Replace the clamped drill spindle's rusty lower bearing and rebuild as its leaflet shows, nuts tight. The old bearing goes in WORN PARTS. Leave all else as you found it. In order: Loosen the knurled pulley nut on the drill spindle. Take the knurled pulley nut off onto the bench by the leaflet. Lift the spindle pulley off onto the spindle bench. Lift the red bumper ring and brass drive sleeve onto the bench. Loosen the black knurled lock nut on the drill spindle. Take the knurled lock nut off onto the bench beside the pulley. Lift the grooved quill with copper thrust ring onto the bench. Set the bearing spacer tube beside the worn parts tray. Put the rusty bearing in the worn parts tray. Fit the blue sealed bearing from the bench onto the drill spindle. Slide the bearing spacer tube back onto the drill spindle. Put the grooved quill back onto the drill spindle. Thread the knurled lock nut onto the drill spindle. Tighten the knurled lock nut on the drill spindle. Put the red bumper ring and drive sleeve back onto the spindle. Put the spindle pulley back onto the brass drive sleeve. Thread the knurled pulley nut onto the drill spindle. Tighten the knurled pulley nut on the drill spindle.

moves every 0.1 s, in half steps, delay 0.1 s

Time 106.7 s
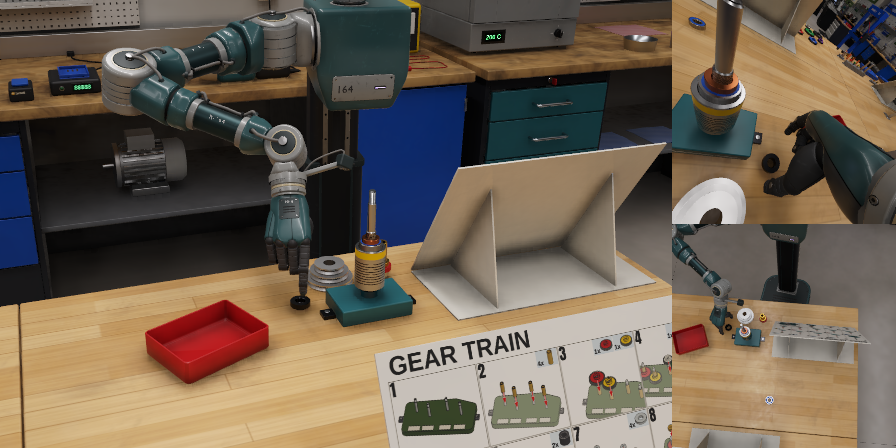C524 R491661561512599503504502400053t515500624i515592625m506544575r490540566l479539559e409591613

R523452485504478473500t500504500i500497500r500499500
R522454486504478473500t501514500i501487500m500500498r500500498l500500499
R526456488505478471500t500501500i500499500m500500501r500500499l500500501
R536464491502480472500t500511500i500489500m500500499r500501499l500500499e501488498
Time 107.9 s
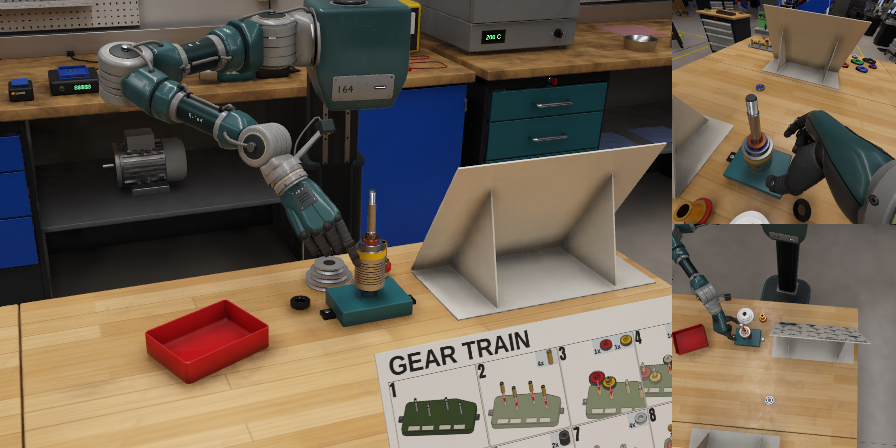C524 R509648558547587518535500406045t515506624i515588625m506544574r490540566l478539560e409588614

hold
hold
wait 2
R502498505
hold
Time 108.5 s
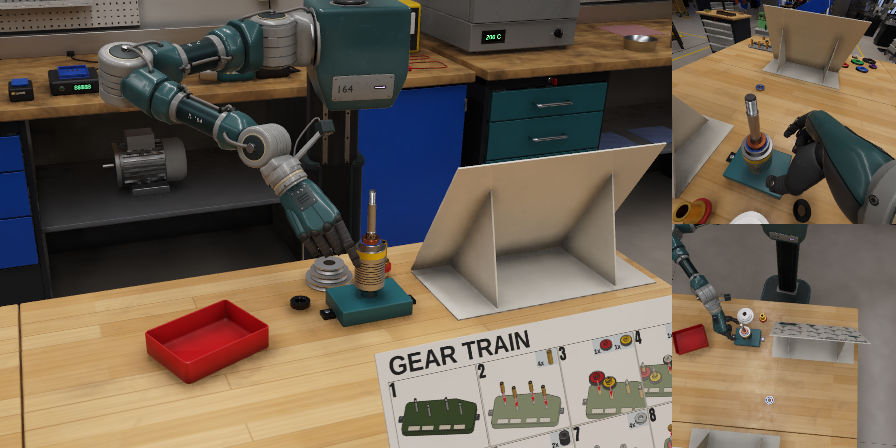C524 R509648557547587518535500406045t515506624i515588625m506544574r490540566l478539560e409588614

hold
hold
R516504508
R530506512
R536508513
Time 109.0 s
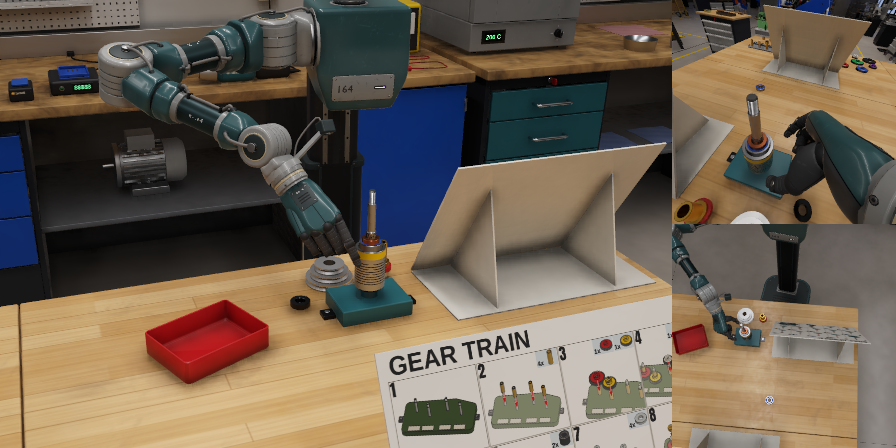C524 R510649558547587518535500406045t515506624i515588625m506544574r490540566l478539560e409589613

R531508513
R528504511
R521500508
R513500506
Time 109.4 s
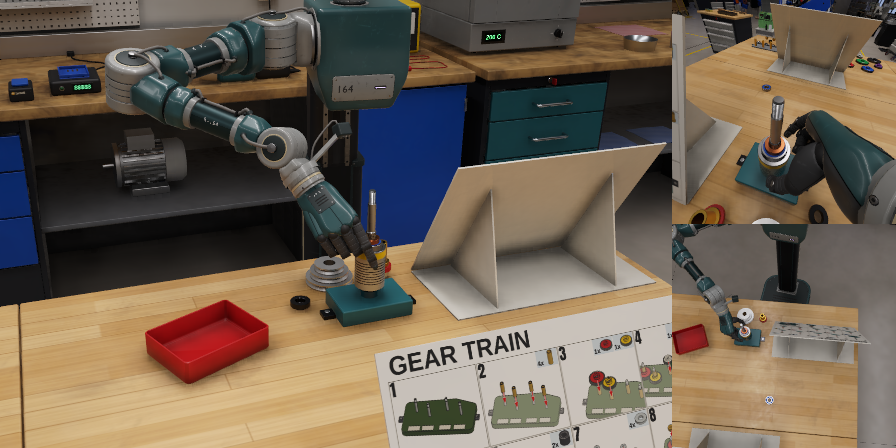C524 R517650560547587518535500406045t515506624i515588625m506544574r490540566l478539560e413591610

hold
hold
Rt500504500i500497500
Rt500510500i500492500
Rt500513500i500488500
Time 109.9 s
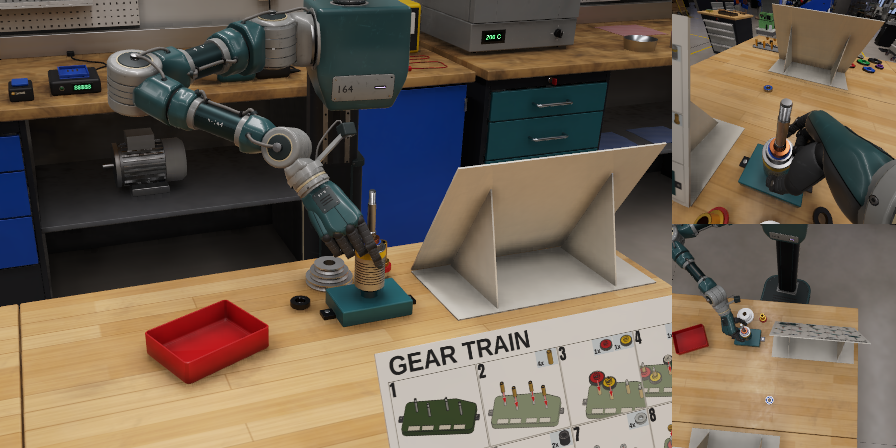C524 R518650560547587518535500406043t515507624i515587625m506544574r490540566l478539560e413591609

Rt500512500i500488500
Rt501500500i500499500
Rt501509499i501493499m500500499r500500499l501500499
Rt502520497i503482497m500500497r500500497l501500497
Rt502527494i503475494
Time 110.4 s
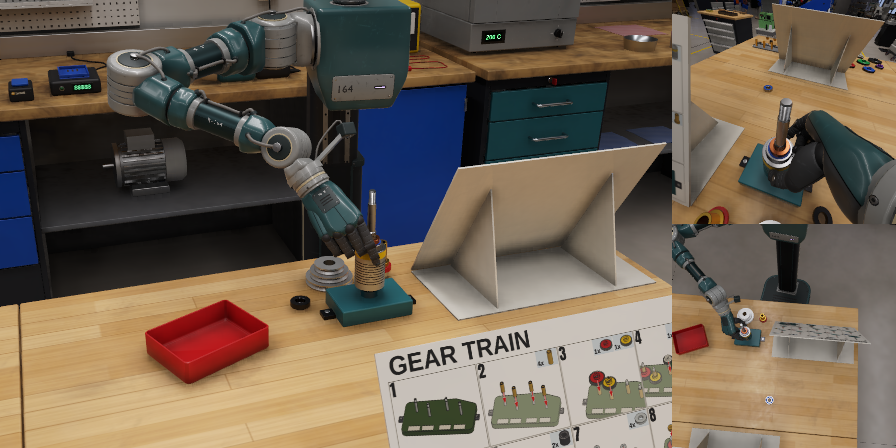C524 R518650560547587518535500406032t515514624i515578625m506544574r490540566l479539560e413591610

Rm500500497r500500497
Rt503531492i503472492m500500497r500500497l501500498
Rm500500497l501500498
Rm500500497r500500497l500500498
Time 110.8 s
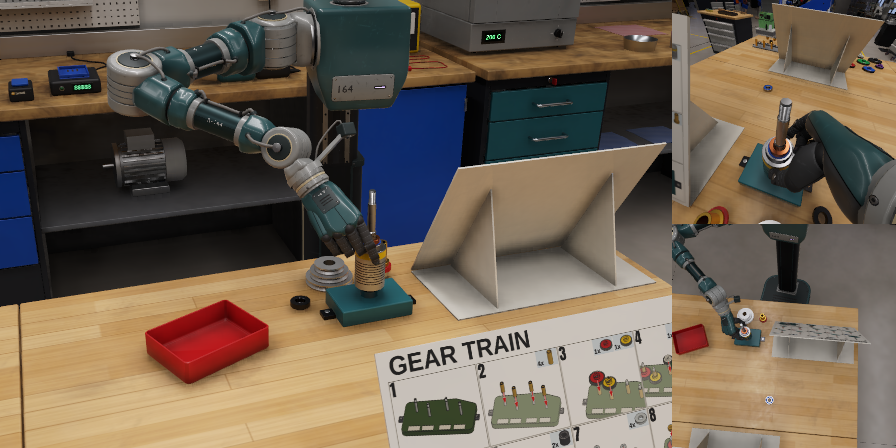C524 R518650561547587518535500406029t515516624i515576625m506544569r490540561l479539556e413591610

Rm500500497r500500497l500500498
R504496502
R503486504m500500497r500501498l500501498
R503472504
R504446502
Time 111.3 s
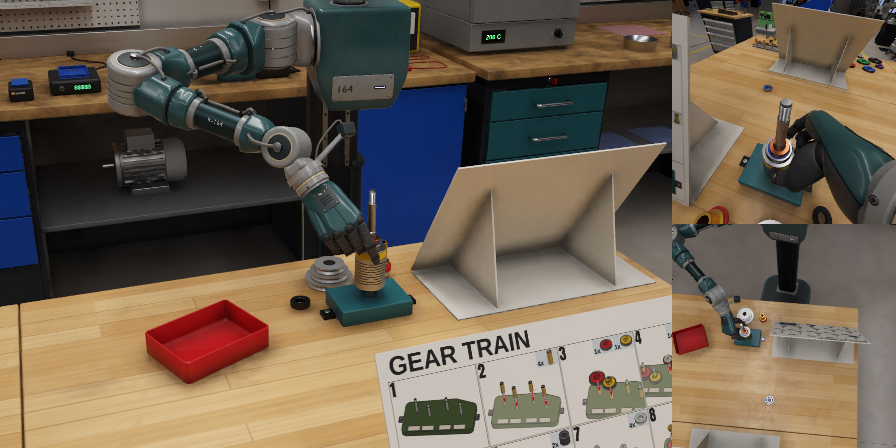C524 R518650561546587518535501406029t514517624i515576625m506544566r490540558l479540553e413591609

R501426503m500501498r499501499l500501499e494466504
R501408503
R501404503
R501404503t506530492r500501499l500501499
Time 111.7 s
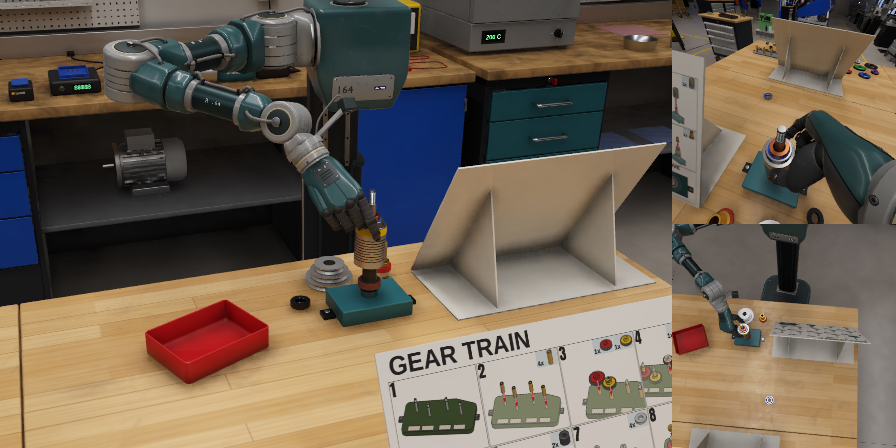C524 R518637560546587518535500406029t513517624i515576625m506545563r490541557l478541552e412585610

R501408503
R501408503
R501408503e501464503
R498408504
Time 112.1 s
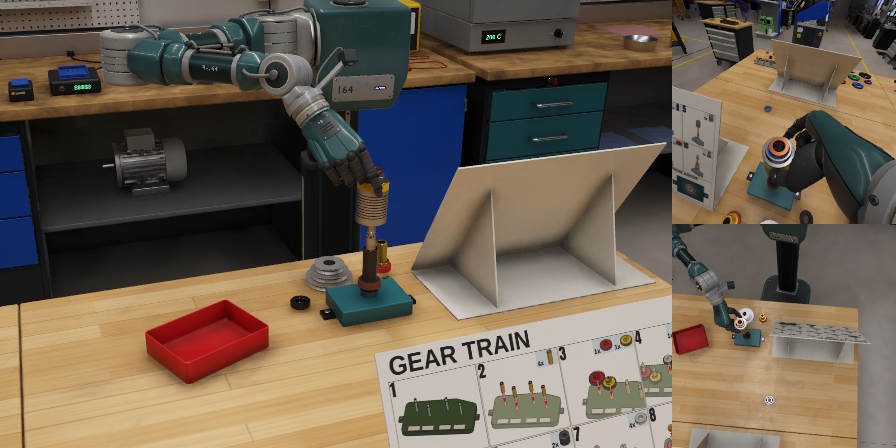C524 R518617560546587518535500406029t514517624i515576625m506545563r490542556l478542551e412579611

R488414506500504500500
R454444509500512500500
R418474509500520500500
R401502512500522500500
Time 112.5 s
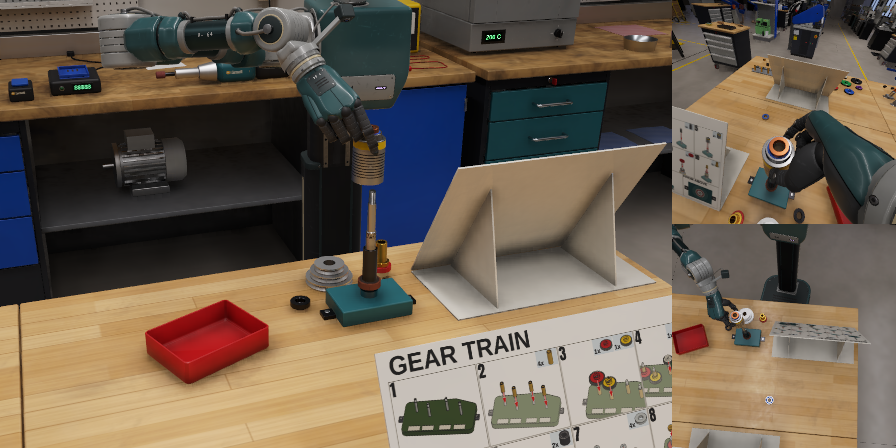C524 R514601561547587516531500405029t515517624i516576625m506545563r490542556l478542551e409573614

R401520512500522500500
R415546510500522500500t506530492r500501499
R429566508500518500500
R443580508500514500500
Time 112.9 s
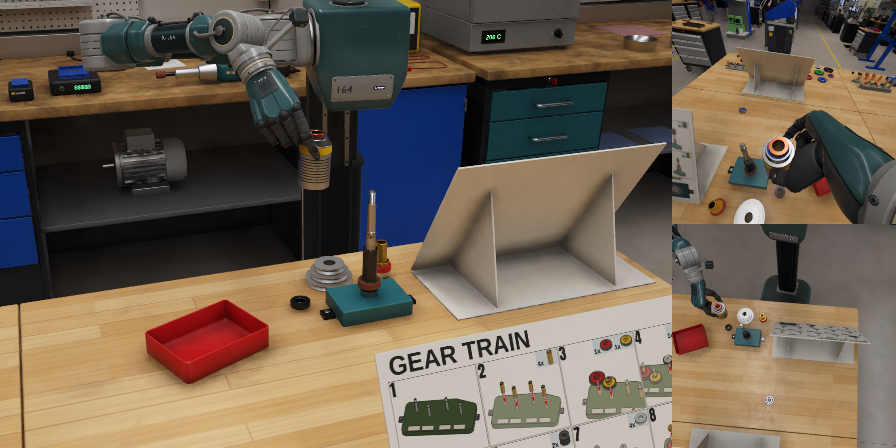C524 R492607562549587507514500401029t514517624i515576625m506545563r490542556l478542551e397579630

R450586507500514500500
R454590509500512500500
R454590509500512500500
R454588507499512502500
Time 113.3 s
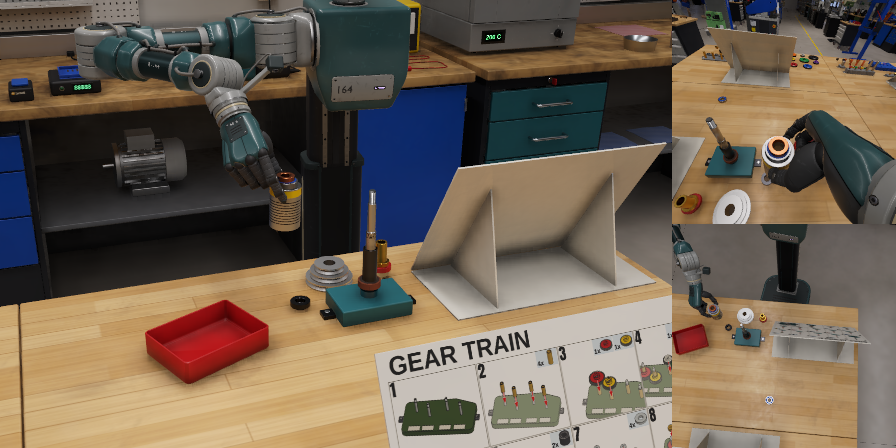C524 R480626563550587502504500400029t516516624i515576625m506545563r490543556l478542551e392584641

R457586506499512502500
R465582508500510500500
R474574507500506500500
R487558505500504500500
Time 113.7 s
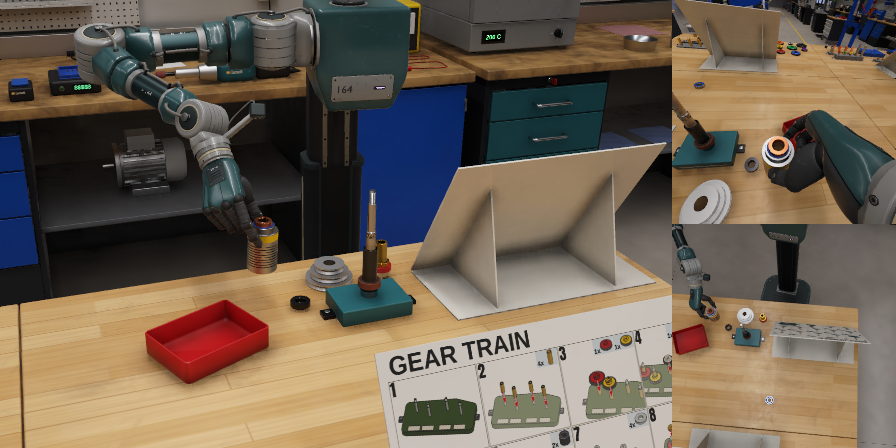C524 R471646564550587498496500400029t516516624i515576625m506545563r490543556l478542551e390586646

R496542503
R501520503
hold
hold
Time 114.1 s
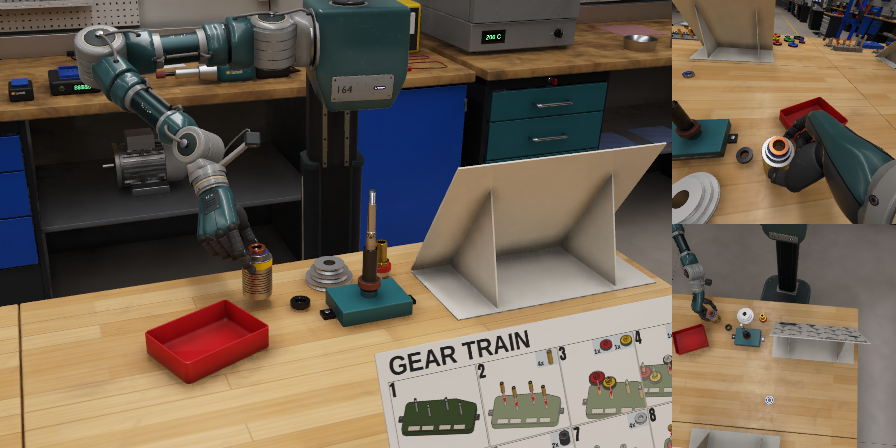C524 R469657564550587498494501400029t516516624i515576625m506545563r490543556l478542551e390587644

hold
hold
hold
R501506503
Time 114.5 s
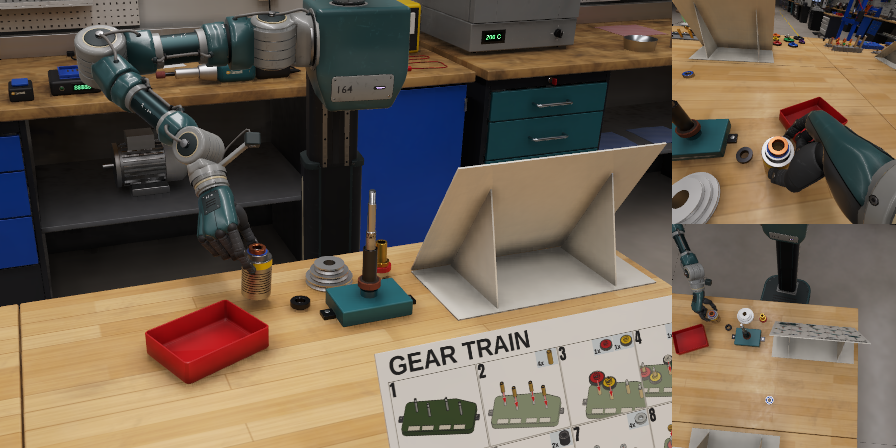C524 R469657564550587497494501400029t516516624i515576625m506545563r490543556l478542551e390587644

R501518503498500499500
R501520503
R501512503
R503508504
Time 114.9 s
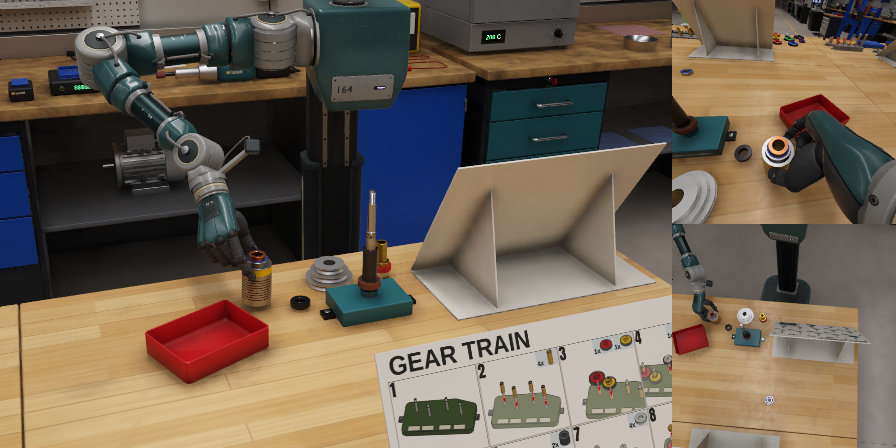C524 R469661564550587497494500400029t516516624i515576625m506545563r490543556l478542551e391588643

R502506505
hold
R501498503
hold
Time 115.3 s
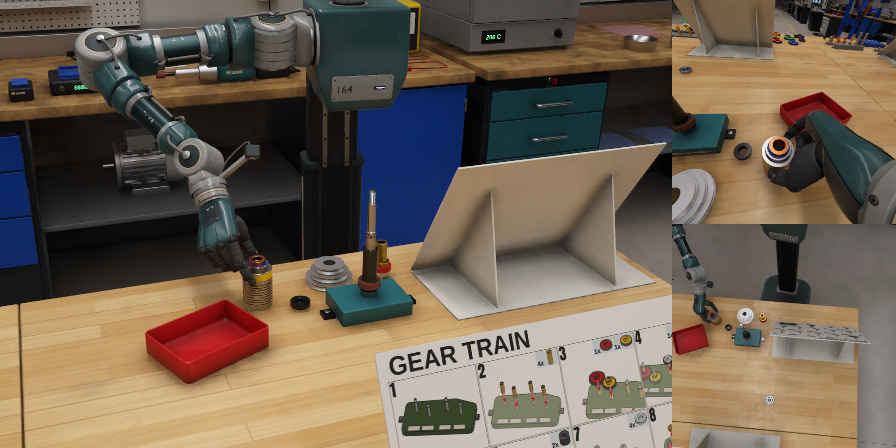C524 R469663564550586497494500400029t516517624i515576625m506545563r490543556l478542551e391588643

hold
R503502504t501516498i501485498
Rt499500500i500499500
Rt500499500i500501500
Rt500498500i500501500
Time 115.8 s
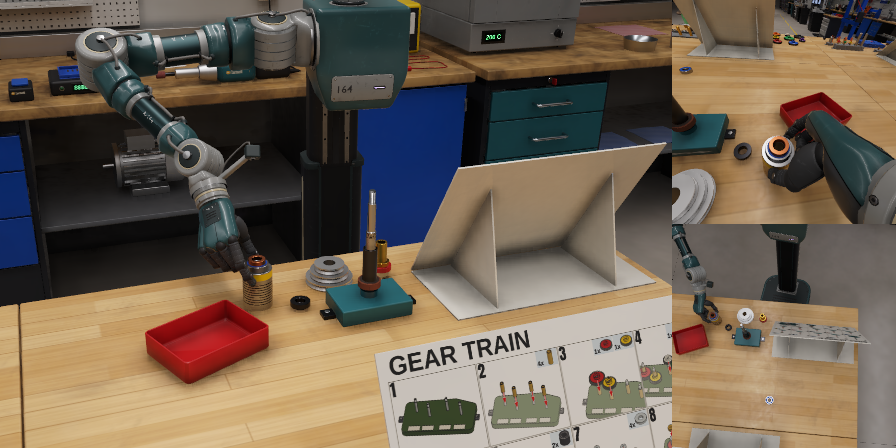C524 R469663564550586497494500400031t516515625i515577626m506545563r490543556l478542551e391588642

Rt500498500i500501500
Rt500498500i500502500
Rt500492500i500509500m500499504r500499504l501498502
Rt499491500i500512500m500499506l500499503
Ri500508500m500500507r500498507l501498506
Rt500497500i500502500m500500506r500499504l500500504
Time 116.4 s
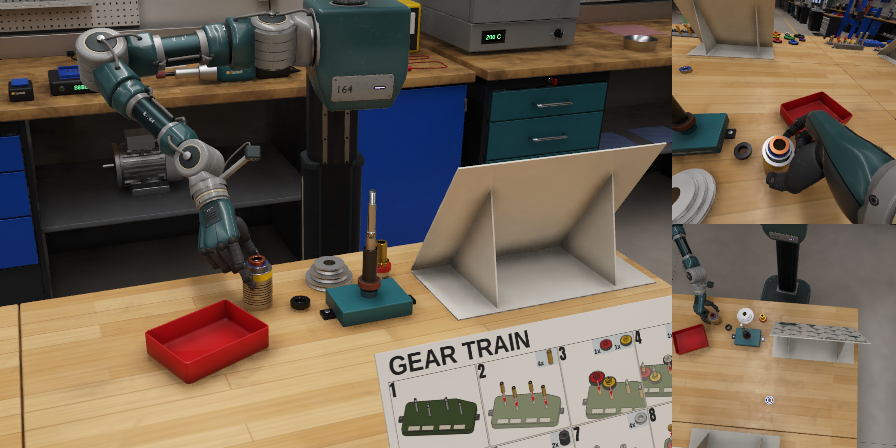C524 R469663564550586497494500400043t516508625i515586626m506544566r490542558l478541553e391589642

R501488503m500500505r500500502l500500502
R501466503m500499504r500500502l500500502
R506444501499498502500t500506500i500496500r500499504l501499503
R517428497499494502500t499511500i500490500
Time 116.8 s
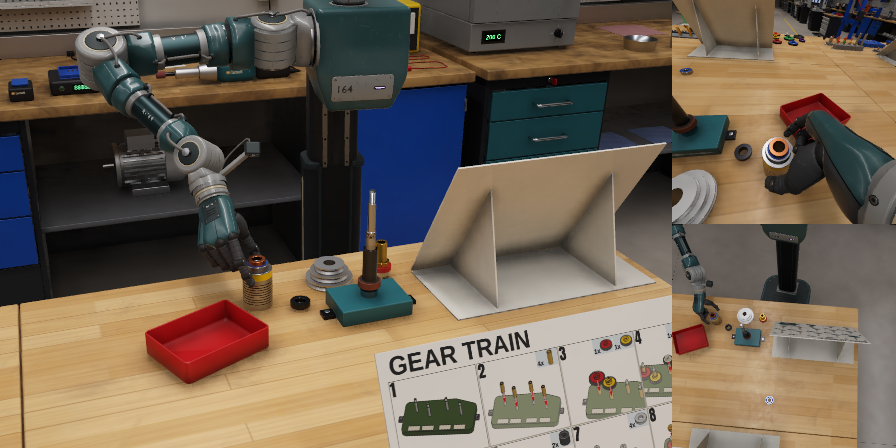C524 R469660564550586497494500400047t516505625i515589626m506544573r490541562l478540557e390588644

R542436491500486500500t499511500i500489500
R572464479500474500500t499500500i500499500
R592486471500466500500t500506499i500494499m500500499r500500499l500500499
R599492470500466500500t500501500i500497500m500500501r500501500l500500501
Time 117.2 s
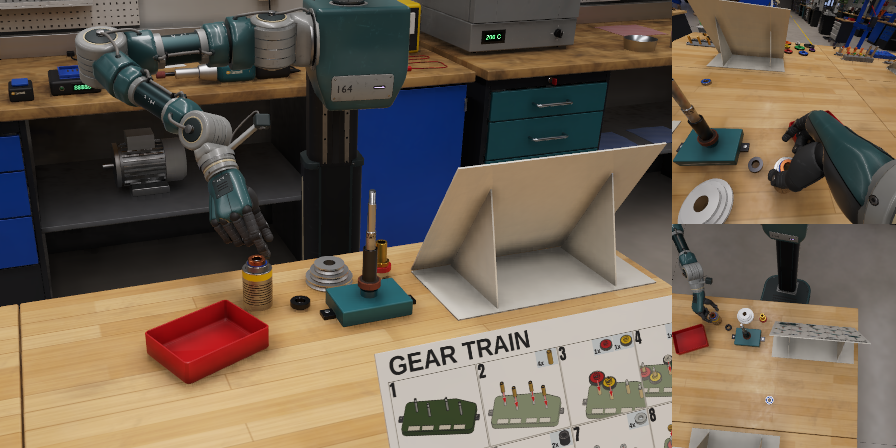C524 R477648562550587502505500400032t515514625i515579626m506543574r490540566l479539559e392587639

R596494476500468500500t501503500l500500501e548502419
R595500484500470500500t500502500i500497500m500500501l500500501e549498426
R589510496498478499500t501509499i501491499m500500498r500500498l500500498
R582526511500488500500t500501500i500498500m500501500r500499500l500500499
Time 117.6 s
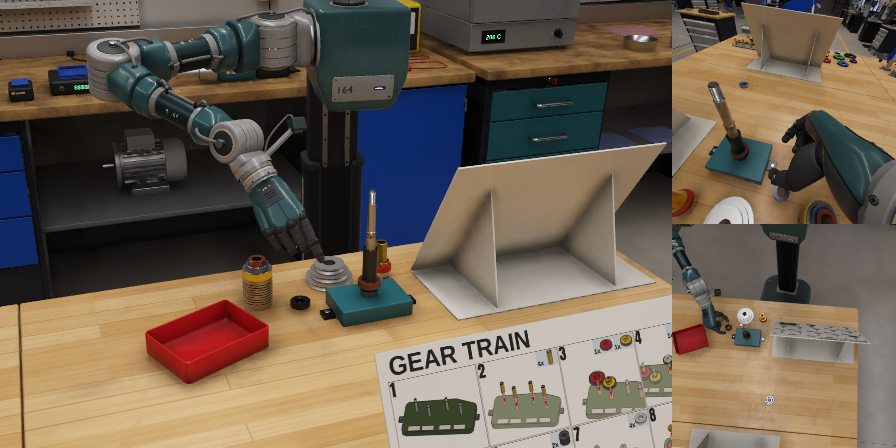C524 R498647556548587515530500404028t515516624i515576626m506543575r490541566l479539560e403588621

R568532520t500499500i500502500
R558528522r500500501l500500501
R546520520498500499500
R535510515
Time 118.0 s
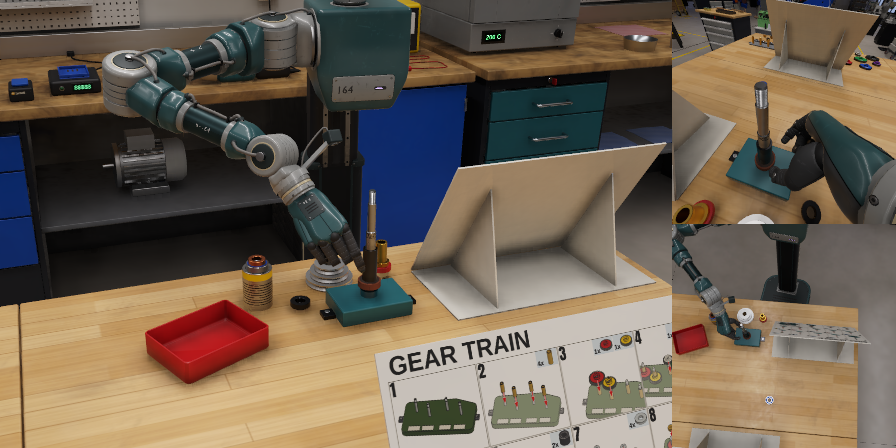C524 R513653559547587518535501406026t515518624i515575625m506544574r490540566l479539559e411592612

R522504509
hold
hold
hold
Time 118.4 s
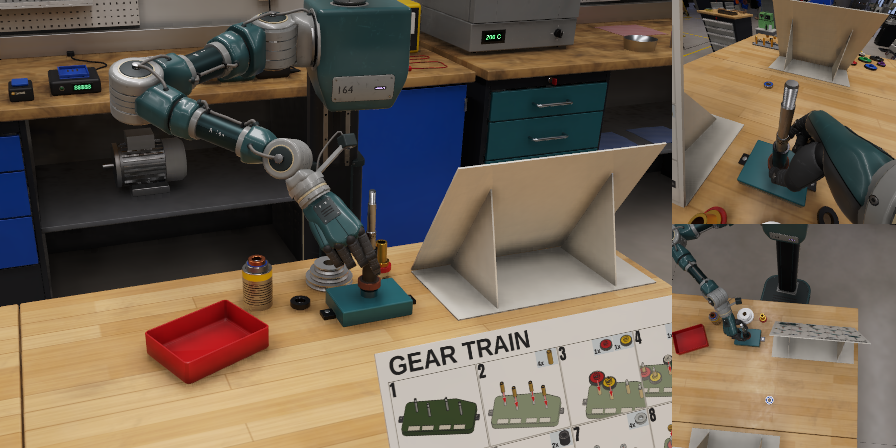C524 R518655561547587517535500406027t515518624i515575625m506544574r490540566l478539560e414595609

Rt500506500i500495500
Rt500512500i500489500
Rt500512500i500489500
Rt500510500i500489500
